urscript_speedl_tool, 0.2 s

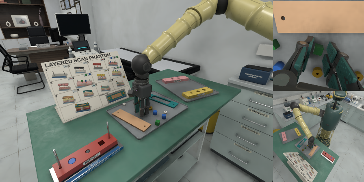R 18 395 583, 0 100 1, -55 0 84, 31. Camera 431, -1 44 90, 100 2 0

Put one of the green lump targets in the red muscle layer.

speedl(in_tool([-0.003, -0.002, 0.006, 0.00, 0.00, 0.00]), a=5)
rq_move(185)
